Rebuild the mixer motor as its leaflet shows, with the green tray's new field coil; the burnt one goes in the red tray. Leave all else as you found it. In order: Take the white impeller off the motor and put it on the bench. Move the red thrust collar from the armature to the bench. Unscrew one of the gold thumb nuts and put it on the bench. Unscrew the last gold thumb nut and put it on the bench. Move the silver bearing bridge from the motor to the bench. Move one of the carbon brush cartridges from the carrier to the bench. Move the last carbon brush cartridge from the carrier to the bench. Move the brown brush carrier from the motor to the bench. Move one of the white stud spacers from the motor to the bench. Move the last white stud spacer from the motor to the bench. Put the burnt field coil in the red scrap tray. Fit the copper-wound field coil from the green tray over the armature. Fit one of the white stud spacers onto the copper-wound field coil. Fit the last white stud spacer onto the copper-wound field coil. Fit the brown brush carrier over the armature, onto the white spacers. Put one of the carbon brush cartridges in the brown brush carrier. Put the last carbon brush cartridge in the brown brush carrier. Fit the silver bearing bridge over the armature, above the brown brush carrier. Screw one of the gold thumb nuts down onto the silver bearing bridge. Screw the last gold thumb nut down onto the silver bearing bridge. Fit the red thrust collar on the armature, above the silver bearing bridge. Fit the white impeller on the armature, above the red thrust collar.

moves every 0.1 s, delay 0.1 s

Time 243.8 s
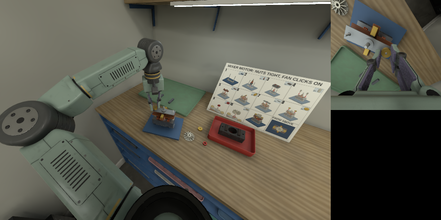C542 R490584352500600500400500491022e431547288 E503542

R500500500500554500500e499511505
R500500500500534500500
R501500500501513500500
hold
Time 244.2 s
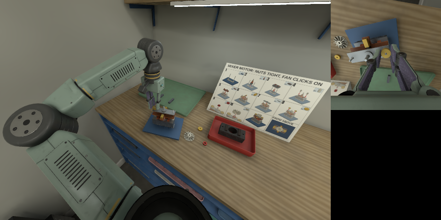C542 R490584352500600500413500549022e431550289 E503542

hold
R501500501500501500514
R501500501500501500511
hold
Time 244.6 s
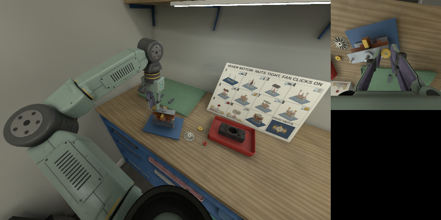C542 R490584352500600500413500550025e431551289 E503542

hold
hold
hold
R500499500
R500494499
